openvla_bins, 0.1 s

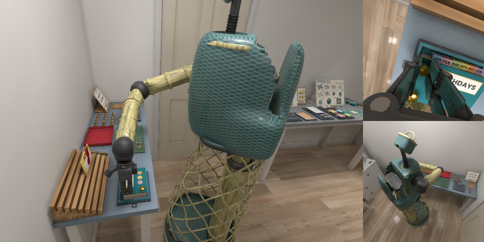R -251 308 862, -8 87 49, -26 -50 83, 18. Base. Camera 1596, 8 -86 -50

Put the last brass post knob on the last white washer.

128 128 128 125 165 149 0 128 128 128
